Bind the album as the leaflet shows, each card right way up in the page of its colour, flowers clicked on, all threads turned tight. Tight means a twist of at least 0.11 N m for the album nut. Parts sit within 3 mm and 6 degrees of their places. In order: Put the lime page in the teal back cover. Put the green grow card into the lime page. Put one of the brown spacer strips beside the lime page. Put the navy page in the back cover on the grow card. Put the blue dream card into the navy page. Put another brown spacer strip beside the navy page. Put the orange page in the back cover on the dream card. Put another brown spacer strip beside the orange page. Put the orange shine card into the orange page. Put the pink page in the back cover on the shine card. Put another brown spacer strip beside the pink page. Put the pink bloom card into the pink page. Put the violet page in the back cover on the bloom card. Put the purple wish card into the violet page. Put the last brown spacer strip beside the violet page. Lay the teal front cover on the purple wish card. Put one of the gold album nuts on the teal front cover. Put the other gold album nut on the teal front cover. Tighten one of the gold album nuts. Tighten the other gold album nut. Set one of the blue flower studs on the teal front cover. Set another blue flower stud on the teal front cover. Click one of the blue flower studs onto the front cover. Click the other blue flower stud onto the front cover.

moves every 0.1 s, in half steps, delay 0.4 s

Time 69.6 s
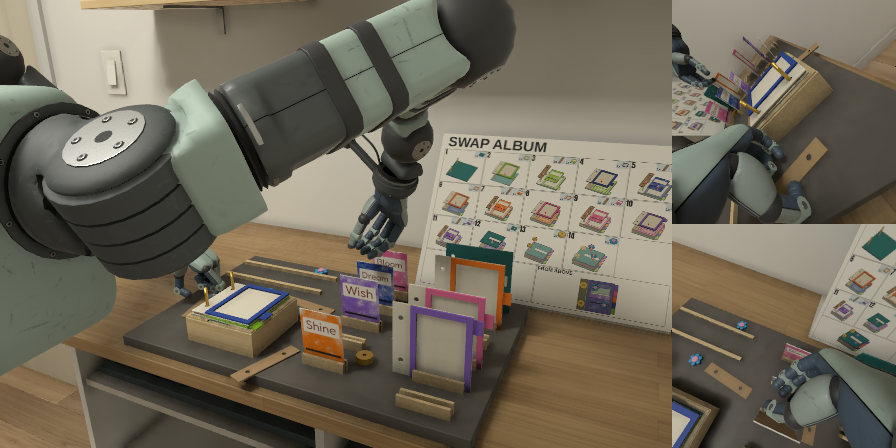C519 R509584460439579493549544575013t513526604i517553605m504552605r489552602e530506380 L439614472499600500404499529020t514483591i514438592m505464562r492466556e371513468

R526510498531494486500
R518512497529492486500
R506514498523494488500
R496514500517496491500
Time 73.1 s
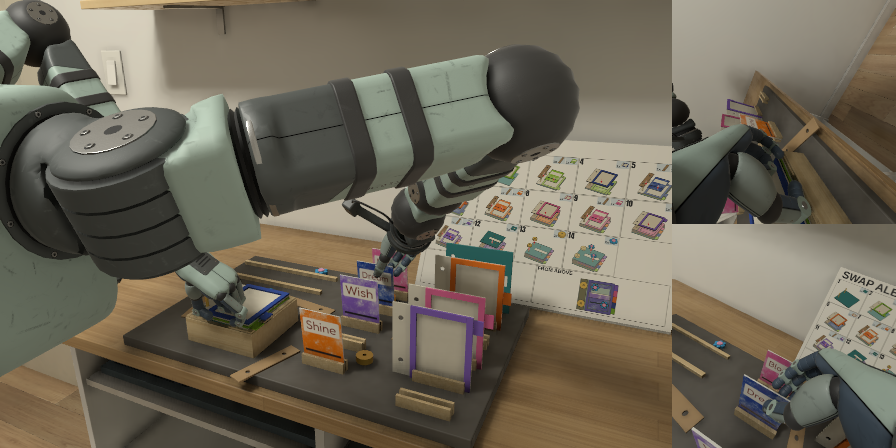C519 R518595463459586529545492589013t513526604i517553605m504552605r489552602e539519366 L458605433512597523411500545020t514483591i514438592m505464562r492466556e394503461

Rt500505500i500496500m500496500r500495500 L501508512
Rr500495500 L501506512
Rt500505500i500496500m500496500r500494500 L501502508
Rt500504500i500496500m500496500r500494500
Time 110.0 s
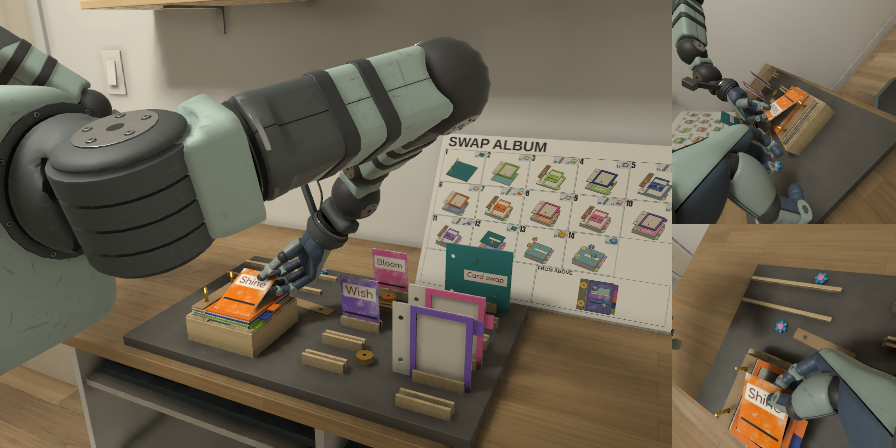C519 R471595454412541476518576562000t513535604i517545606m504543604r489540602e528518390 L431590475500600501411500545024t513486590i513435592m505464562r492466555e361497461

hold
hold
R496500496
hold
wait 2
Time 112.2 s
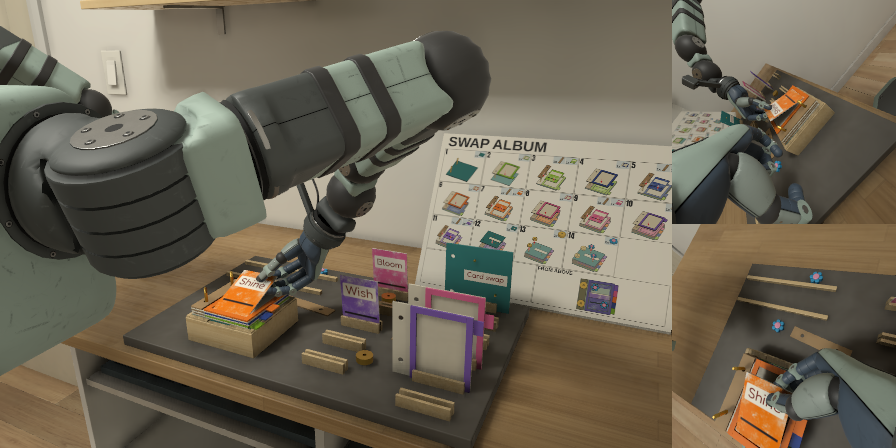C519 R471595454413543478523576561000t513534604i517546606m504543604r489540602e528517390 L431590475501600501411500545024t513486590i513435592m505464562r492466555e361497461

R543446493511500493500t499494500m500506501r500510500
R562442473517500489500m500506501r500510500
R575450458523500486500
R584462450525502486500i500500499
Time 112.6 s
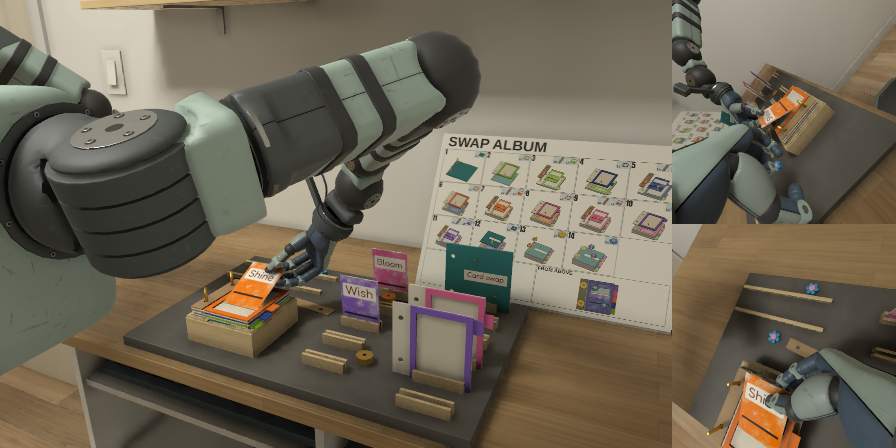C519 R475593459413543478522576561001t514533605i517548606m504545605r489542602e526517393 L431590475501600501411500545024t513486590i513435592m505464562r492466555e361497461

R586470451523502486500
R586480451523500486500m499500500
R586490449523500484500
R588496449523500484500
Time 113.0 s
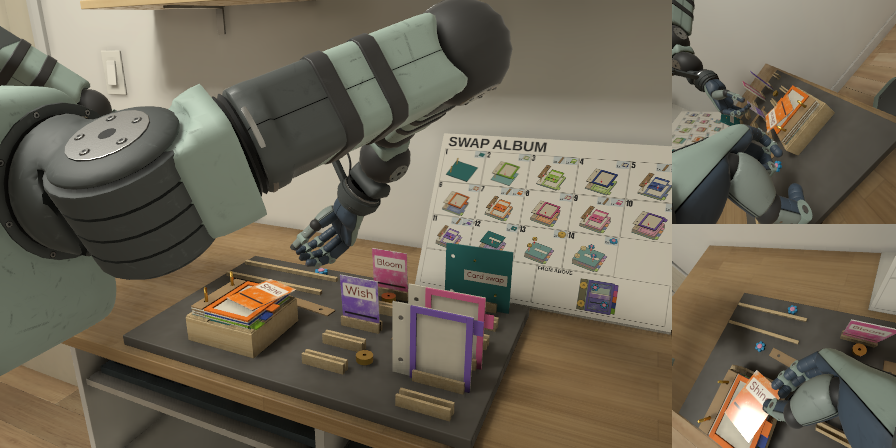C519 R488582455416553484528566570012t513527605i517552606m504551605r489552602e531509380 L431590475501600501411500545024t513486590i513435592m505464562r492466555e361497461

R588496449523500486500
R588496449523502486500e512538417
R586498449523502486500e508542420 Le500506504
R586504449523500486500e501542430
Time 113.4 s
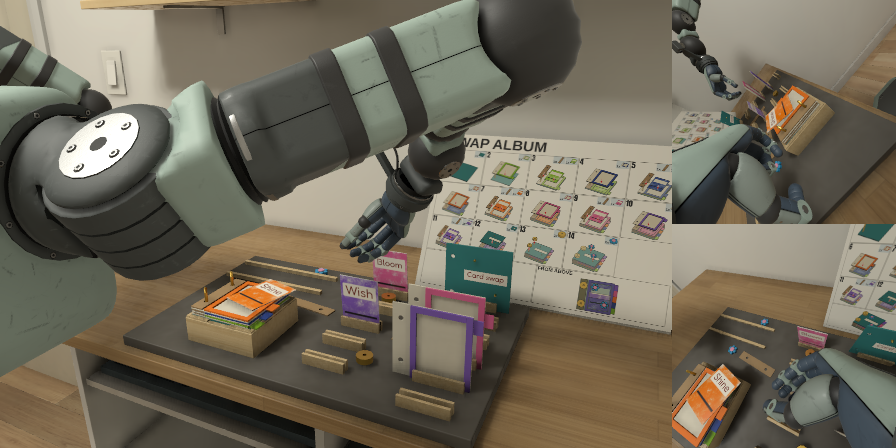C519 R508578445423564496536548580012t513527605i517552605m503552606r489553602e537508360 L431590475500600501411500545024t513486590i513435592m505464562r492466555e361497461

R584508450523500484500
R584512450523500484500
R580518452523500486500
R557524466521502488500
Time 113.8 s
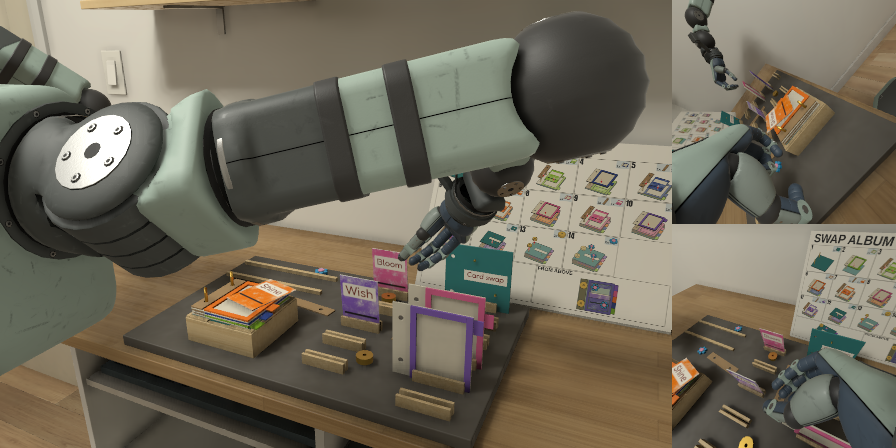C519 R528578434431571509541529586013t513527605i517552605m503552606r489553602e540515340 L431590474500600501411500545024t513486590i513435592m505464562r492466555e361498461

R528524480517502489500
R509516491
R498504498502500498500
hold
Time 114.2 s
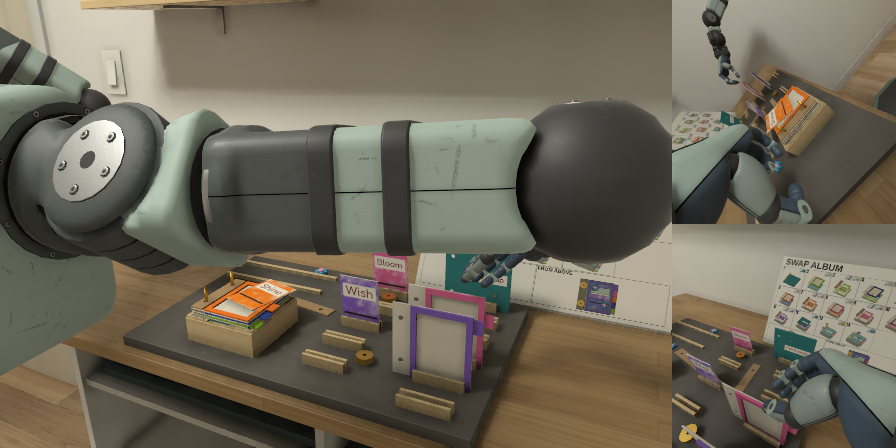C519 R548581423439576523544508590013t513527605i517552605m503552606r489553602e538526327 L432590474500600501411500545024t513486590i513435592m505464562r492466555e361498461

hold
hold
hold
R496496498
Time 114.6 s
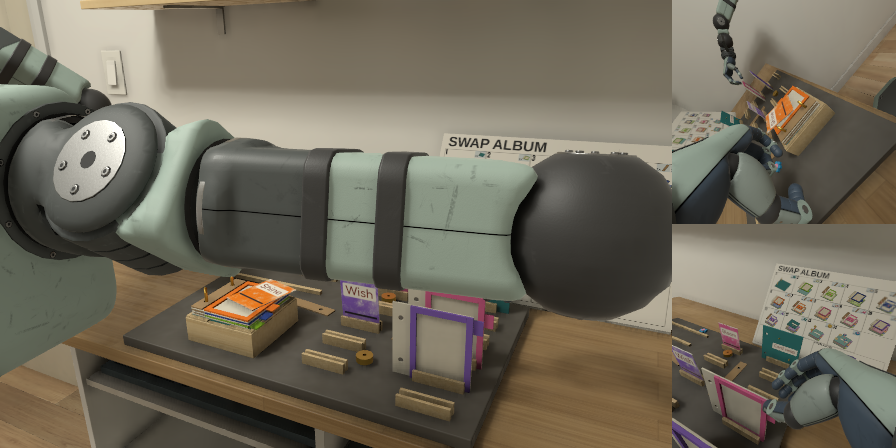C519 R552585421443577529544499590013t513527605i517552605m503552606r489553602e537531324 L432590475500600501411500545024t513486590i513435592m505464562r492466555e361498461

hold
R496496500
hold
hold
hold
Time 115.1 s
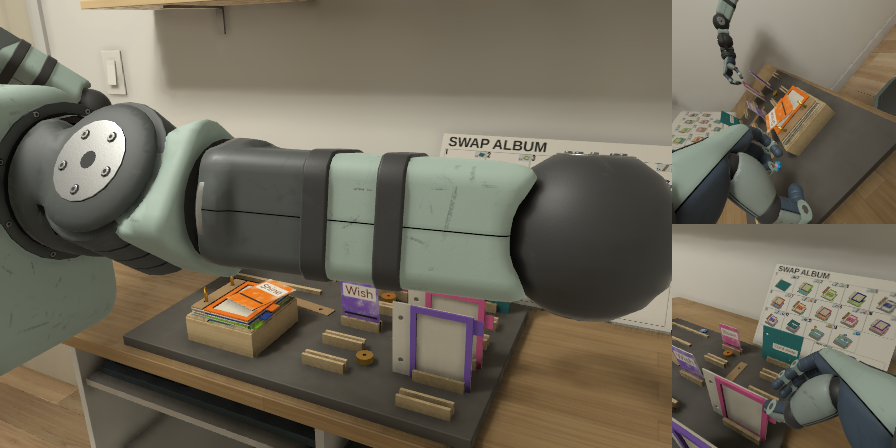C519 R552585421443577529544499590013t513527605i517552605m503552606r489553602e537531323 L432590475500600501411500545024t513486590i513435592m505464562r492466555e361498461

L525500492498504502500t500498501i500503500
L553500486494508506500t500499500i500502499
L576500482491512507500t500497500i500504499m500500498r500500498
L586500479489512507500t500499500i500501500m500500501r500500501
L590502477489512507500i500501500m500500501r500500501
L588502479490514505500t500497499i500504499m500500499r500500499
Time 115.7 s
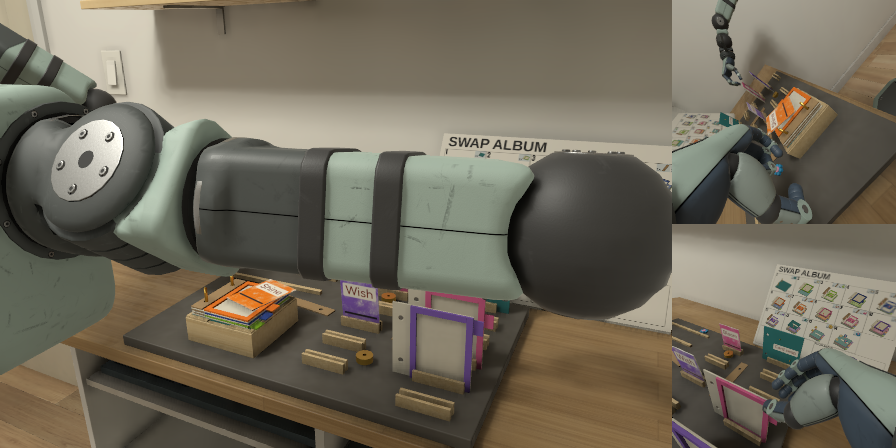C519 R551585421443577529544499590013t513527605i517552605m503552606r489553602e537531324 L435590473499600500412499547023t513485590i513436592m505464562r492466555e363498462

L586508479490514505500t501500500i500500501m500499500r500500501
L584518478489514507500t501500500i500499501r500500501
L578534480489514507500m500500501r500500501
L569546483489512507500
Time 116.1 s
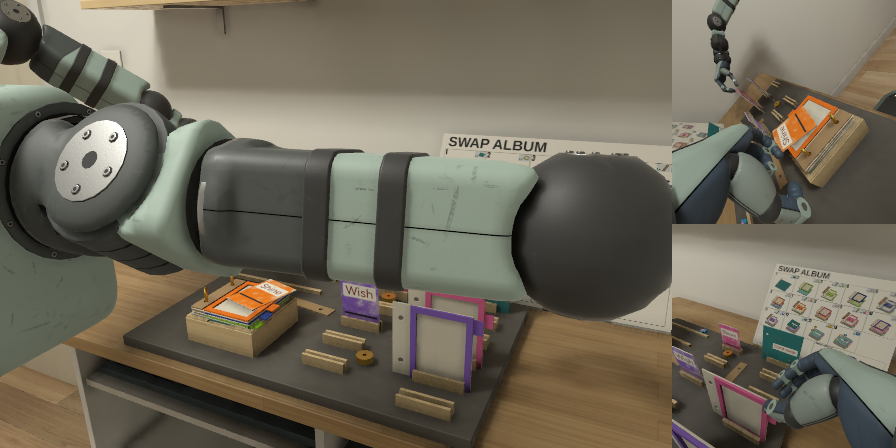C519 R552585421443577529544499590013t513527605i517552605m503552606r489553602e537531324 L455590469492599492417498555020t513484590i514438591m505464562r492466555e382502463

L547550486492510505500
R496496498 L523544488494508504500
L506524494
hold
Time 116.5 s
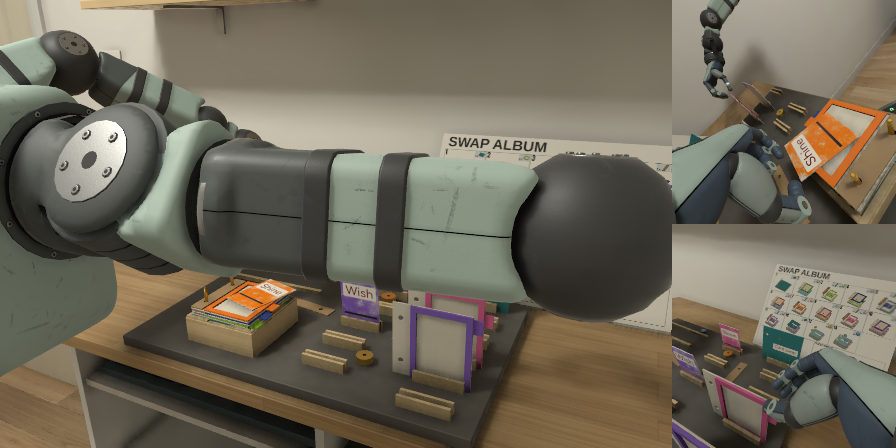C519 R552585421443577529545499590013t513527605i517552605m503552606r489553602e537531323 L473596464485598485423499564020t514483590i514438592m505463562r492466556e403513461

L496498500
hold
hold
hold
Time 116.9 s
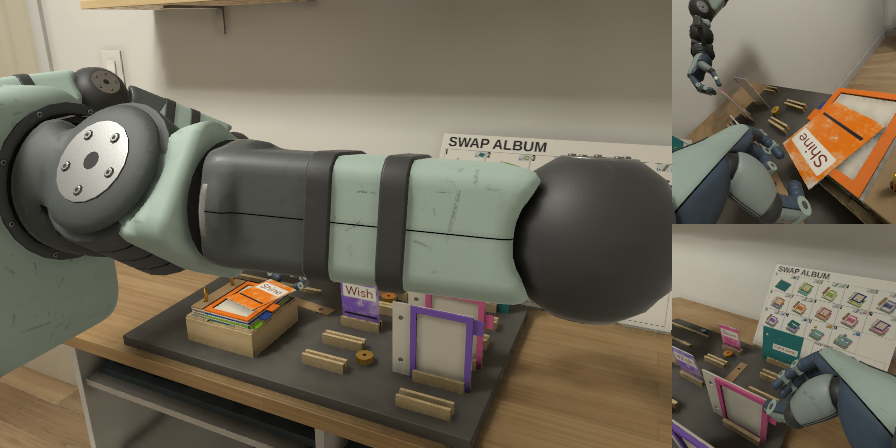C519 R552585421443577529544499590013t513527605i517552605m503552606r489553602e537531323 L478604462482597482427499568020t514483590i514438592m505463562r492466556e413526458

L496498500
L494498500
hold
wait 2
L496496494
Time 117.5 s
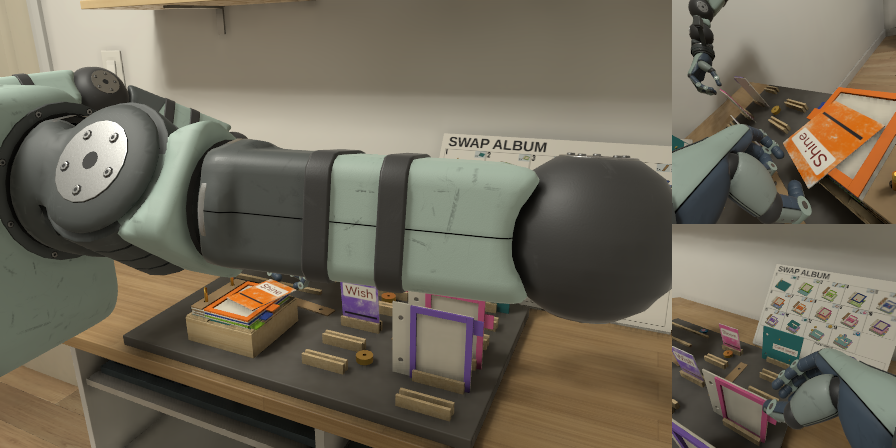C519 R552585421443577529544499590013t513527605i517552605m503552606r489553602e537531323 L478604462482597482427499568020t514483590i514438592m505463562r492466556e413526458

L495496492
L493496491500496498500
L490496495500492498500
L488496497500490500500
L488498495500488500500
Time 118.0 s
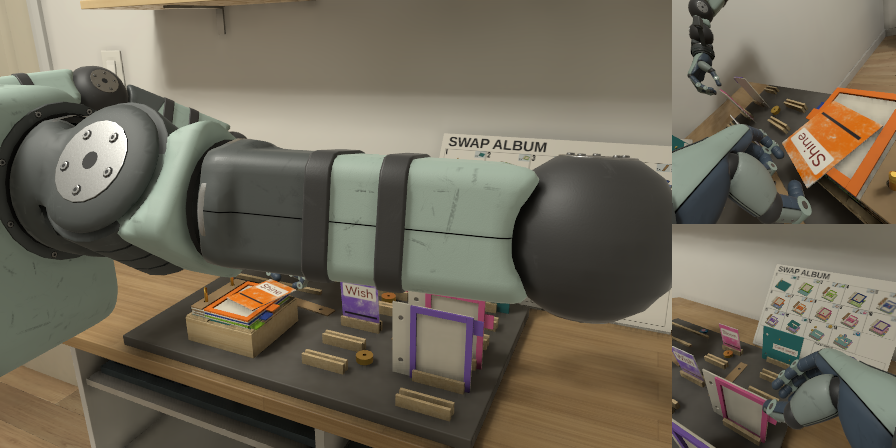C519 R552585421443577529544499590013t513527605i517552605m503552606r489553602e537531323 L478603462482597482427499568020t514483590i514438592m505463562r492466556e412525458

L488498495500488500500
L486496495500488500500
L484494495500488500500
L482494495500488500500
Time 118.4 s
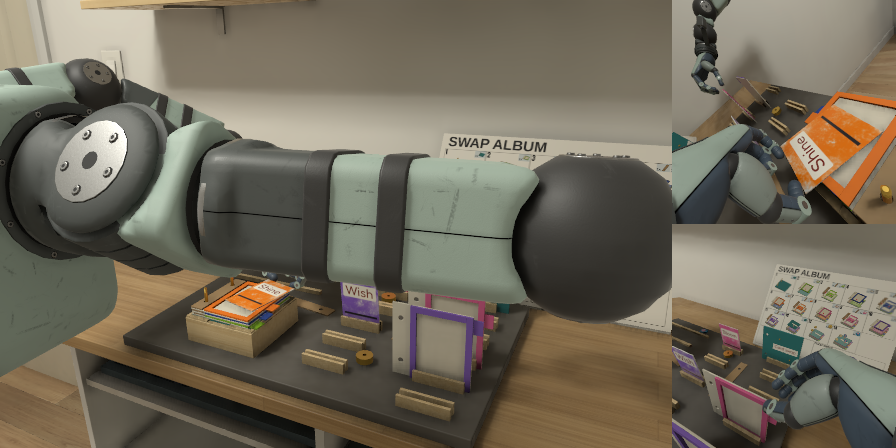C519 R552585421443577529544499590013t513527605i517552605m503552606r489553602e537531323 L477603461483597481423499564020t514483590i514438592m505463562r492466556e410523460

L482496497500488500500
L484498497500488498500e475498510
L486498497500490498500e475502510
L486498497498492500500e483502507
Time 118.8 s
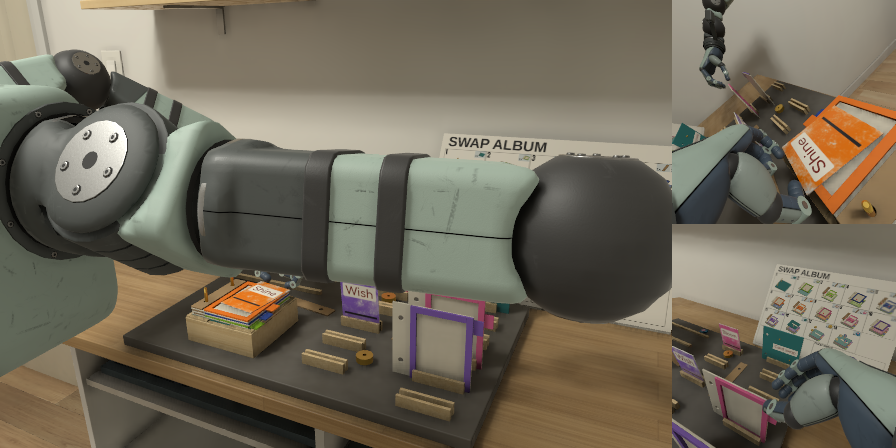C519 R552585421443577529544499590013t513527605i517552605m503552606r489553602e537531323 L474603460485597480418499557020t514483590i514438592m505463562r492466556e405519462

L488498495
L492498495500498500500
L494500496
L496500496
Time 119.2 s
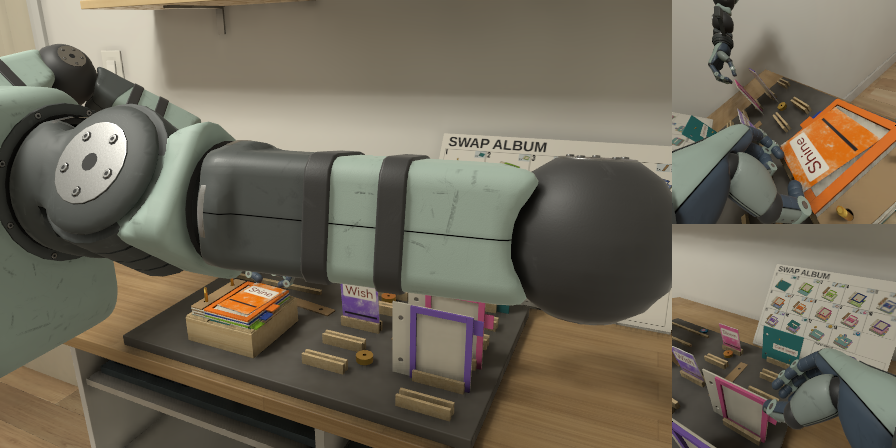C519 R552585421443577529544499590013t513527605i517552605m503552606r489553602e537531323 L471602459488597479413500549020t514483590i514438592m505463562r492466556e399518464

hold
hold
L498494500
L500490500500502500500
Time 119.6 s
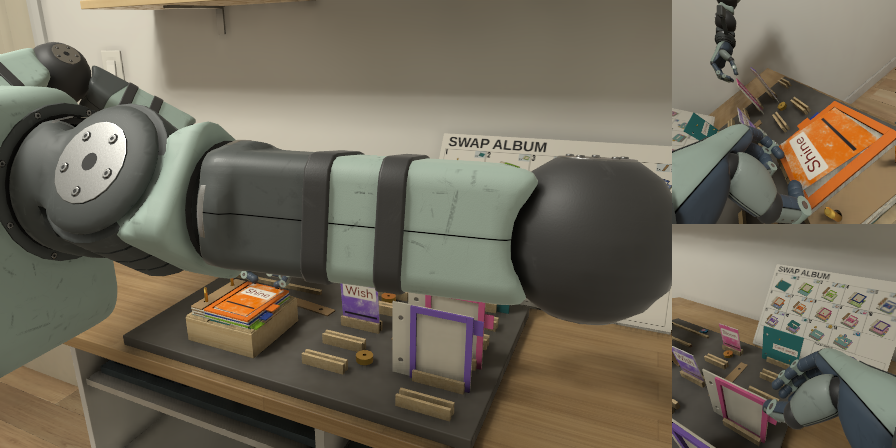C519 R552585421443577529544499590013t513527605i517552605m503552606r489553602e537531323 L470602459488597478412500547020t514483590i514438592m505463562r492466556e397517464

L504490494500516500500
L509494489500530500500
L513498485500538500500
L513500485500538498500
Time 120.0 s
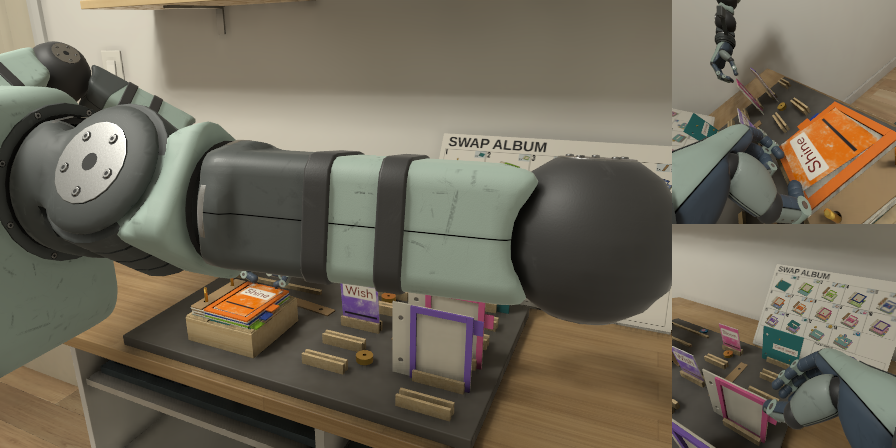C519 R552585421443577529544499590013t513527605i517552605m503552606r489553602e537531323 L470602459488597478412500547020t514483590i514438592m505463562r492466556e397517464

L511500485500538498500
L509500487500536498500
L507502490500522500500
L500508496
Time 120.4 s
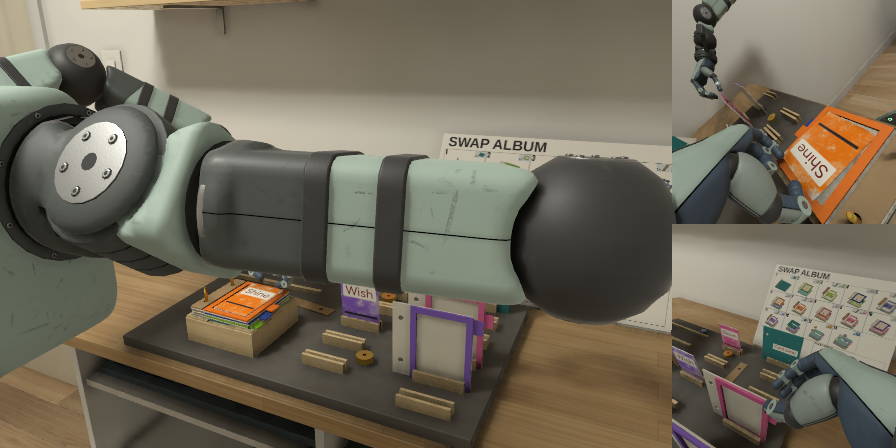C519 R552585421443577529545499590013t513527605i517552605m503552606r489553602e537531323 L473601456483597481425500566020t514483590i514438592m505463562r492466556e404518461

hold
L496502500
L492500499
L488500497
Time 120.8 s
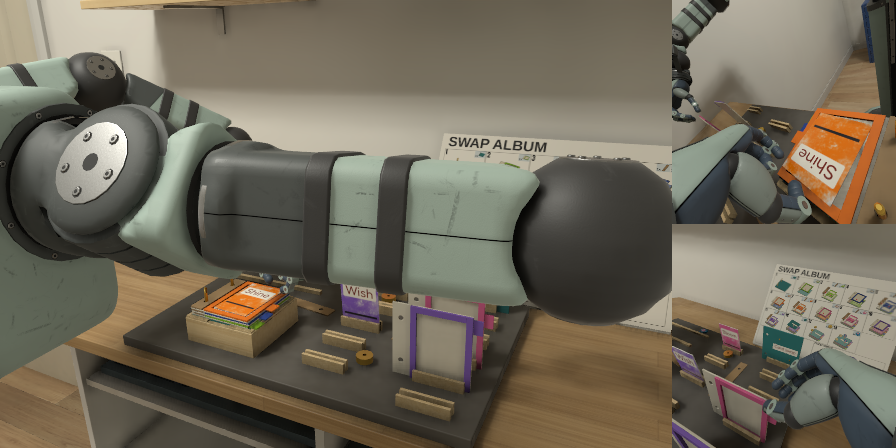C519 R552585421443577529544499590013t513527605i517552605m503552606r489553602e537531323 L475601454480597485440500580020t514483590i514438592m505463562r492466556e413521457

L486498497
L488498497
L490498499
L492500499
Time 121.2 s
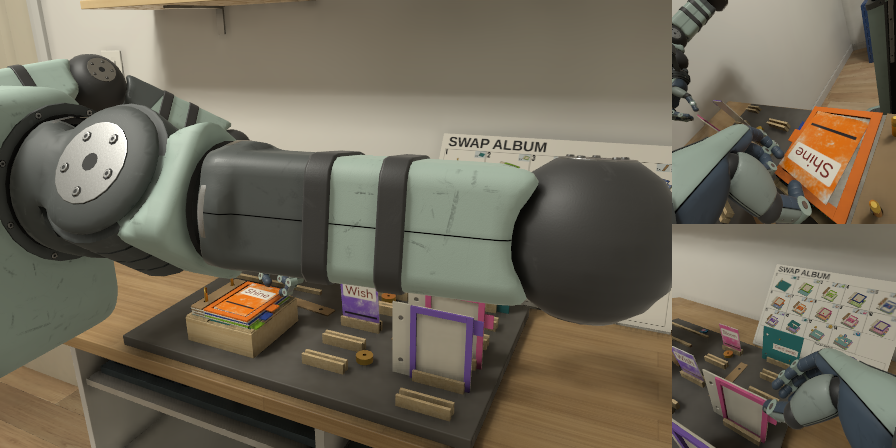C519 R552585421443577529544499590013t513527605i517552605m503552606r489553602e537531323 L474602455480597484440500580020t514483590i514438592m505463562r492466556e413521457

hold
hold
hold
R488512503 L500486500502496500500t500497500i500503500
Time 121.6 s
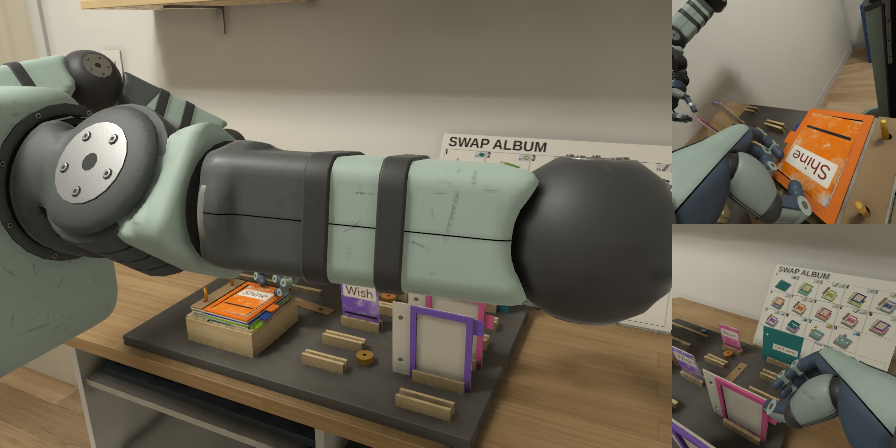C519 R552585421443577529544499590013t513527605i517552605m503552606r489553602e537531323 L472602454480597485440500580020t514483590i514438592m505463562r492466556e411520458

R479528506 L502474502502490500500i500503499r500500499
R477530506502500500500 L504482506504480498500t500499500i500501500r499500500
R477524506 L507498511504470498500i500501500r499500500
R484512505 L507504511504466500500t500498499i501503499m500500499r500500499
R494502502500500500500 L507504511506466500500t500499500i500501500m501500500r501500500
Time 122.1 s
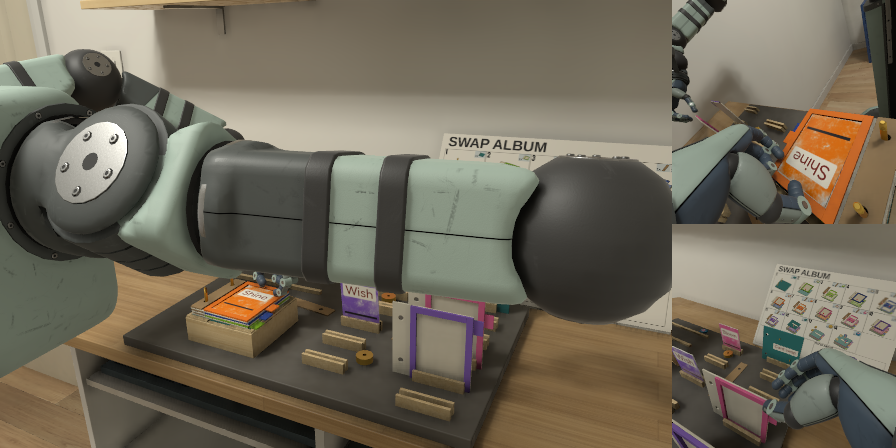C519 R551586422443577529544499590013t513527605i517552605m503552606r489553602e537531324 L472602454480597485439500579019t514483590i514439592m505463562r492466556e411519458

L507504511506466498500t500498500i500502500m500500499
L507504511506464498500t500500501i500499501m500500501r500500501
L507504511506464500500i500499500
L507504511506466500500e487504507
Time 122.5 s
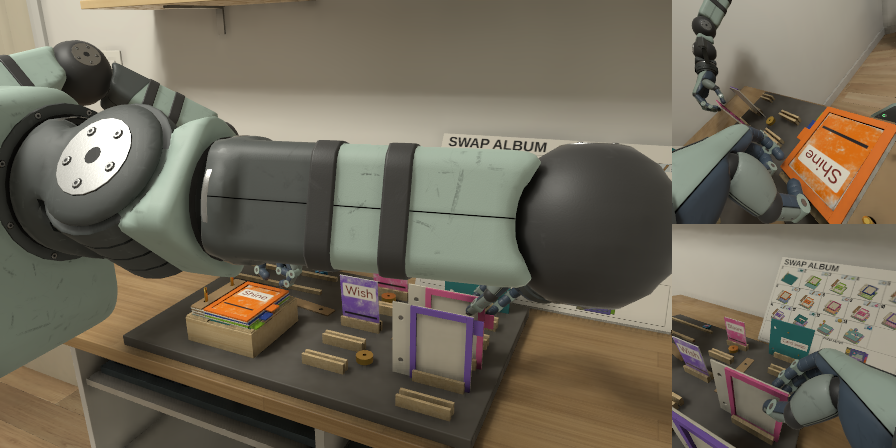C519 R547592423443576530544498590013t513527605i517552605m503552606r489553602e538530325 L474600456483597484424498565016t514481590i514441591m505463562r491466555e407516460

L507504511506466500500
R496498498 L507506509506466498500
L509504511506466498500
L507504511504466500500
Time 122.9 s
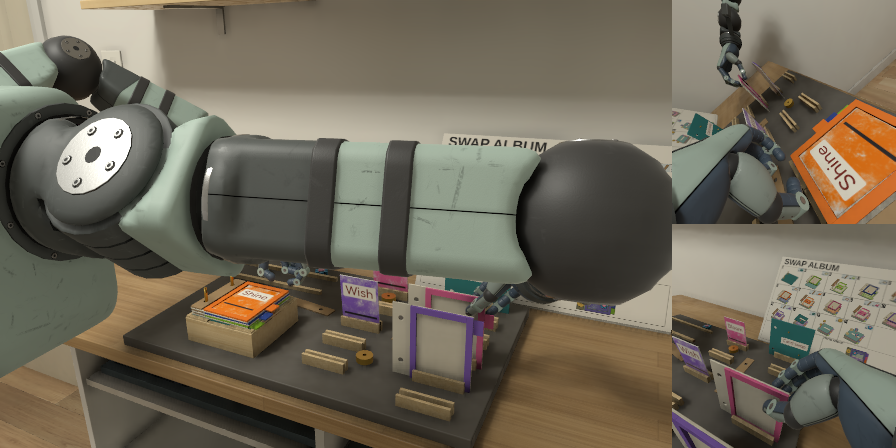C519 R547592423442576530544499590013t513527605i517552605m503552606r489553602e538530326 L477601459488598485410495543014t514480591i514442592m505463562r492466556e403515462

L507504511506466500500
L507504509506466500500
L509504509506466498500
L507506509506464498500
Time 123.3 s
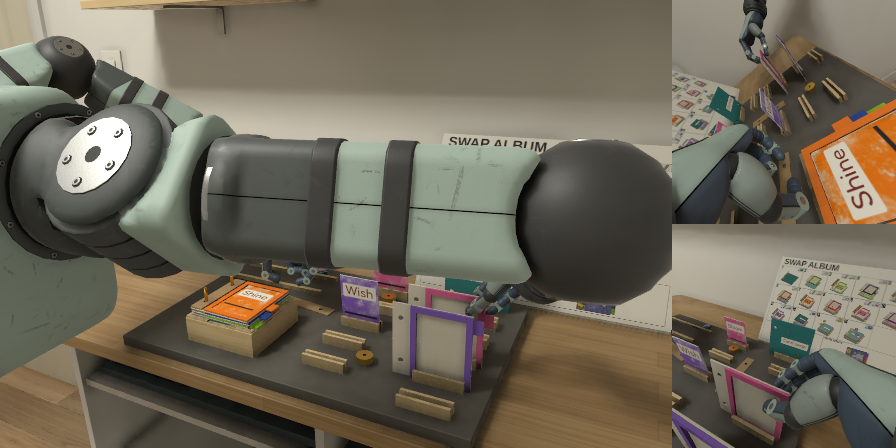C519 R547592423442576530544499590013t513527605i517552605m503552606r489553602e538530325 L479603462492599486402494517015t514480591i514441591m505463563r492466556e400515463

L505508508506464500500
L506510506506466500500
L508510507506466500500
L506510506506466500500
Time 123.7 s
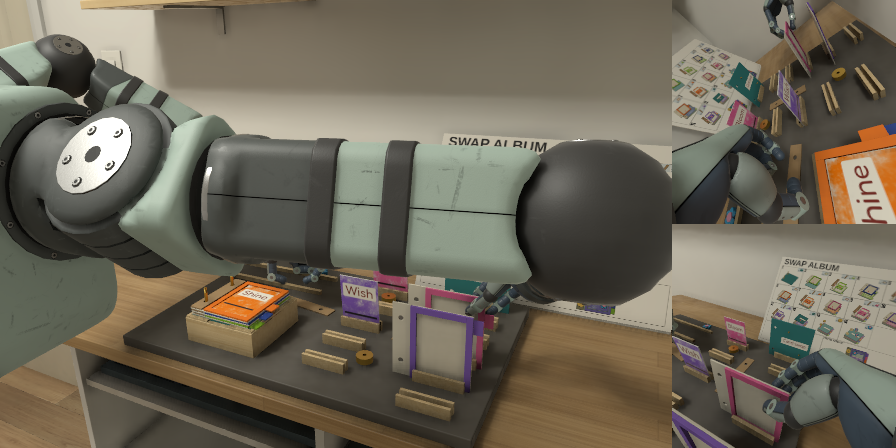C519 R547592423442576530544498590013t513527605i517552605m503552606r489553602e538530325 L482604464495599489401494491015t514480591i514441591m505463563r492466556e401515462

L505510508506466498500
L506512506506466498500e523518492
L504512506506466500500
L502512504504468500500
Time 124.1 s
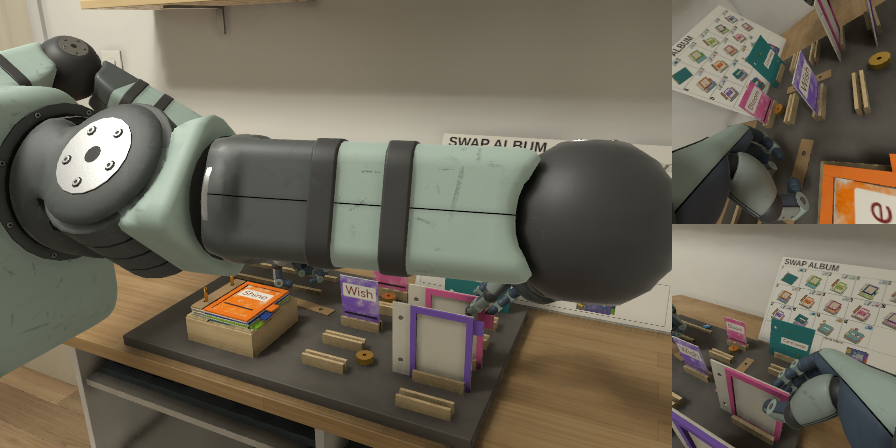C519 R547592423442576530544498590013t513527605i517552605m503552606r489553602e538530325 L484606466498600492407495464015t514480591i514441591m505463563r492466556e404515461

L500510502504472500500
L500510498504476500500
L498508498504478500500
L496510500504478500500
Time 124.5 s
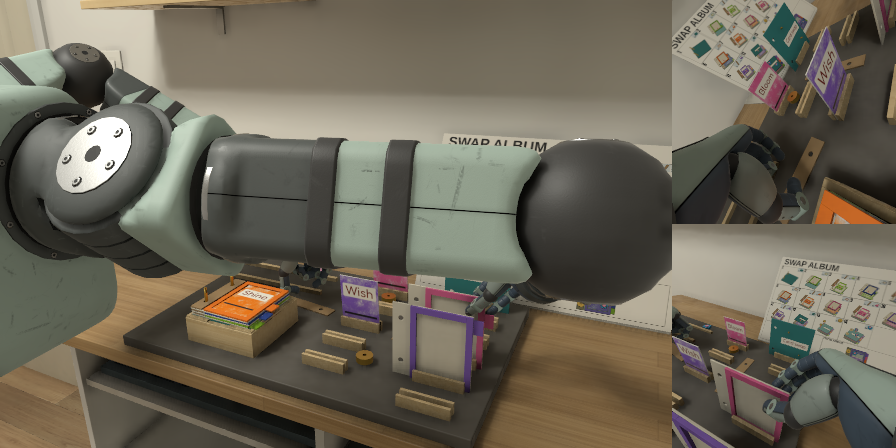C519 R547592423442576530544498590013t513527605i517552605m503552606r489553602e538530326 L485609468500600496419498441015t514480591i514441591m505463563r492466556e409518459

L498510500504480500500
L498508498504482500500
hold
hold
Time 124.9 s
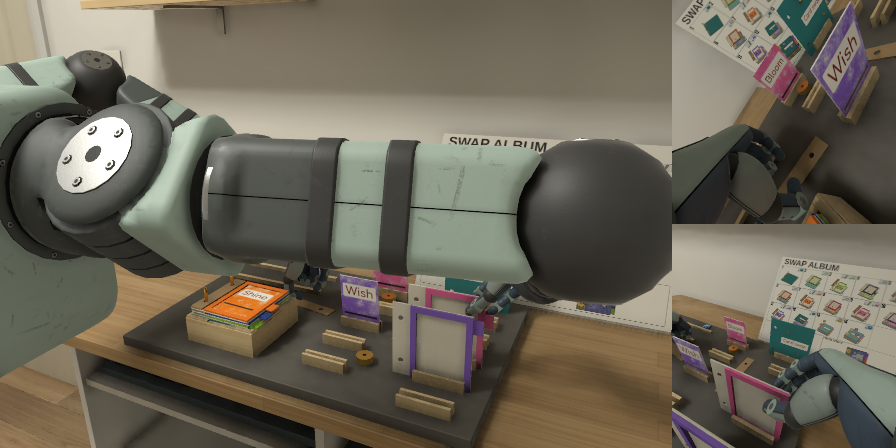C519 R547592423442576530544499590013t513527605i517552605m503552606r489553602e538530326 L486611469500600499432499426015t514480591i514441591m505463563r492466556e414520456

hold
L498508502
L500516502
L500516500
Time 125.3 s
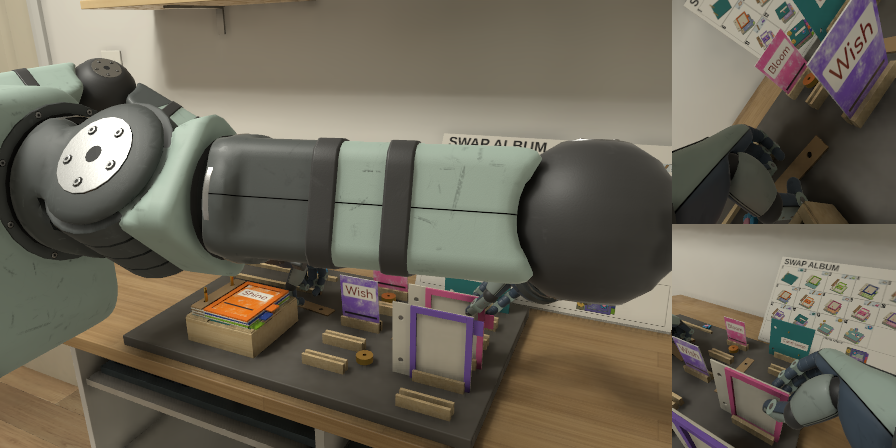C519 R547592423442576530544498590013t513527605i517552605m503552606r489553602e538530326 L486613468500600501442501418015t514480591i514441591m505463563r492466556e418523454

L500510500
L498504500500500500500
hold
hold
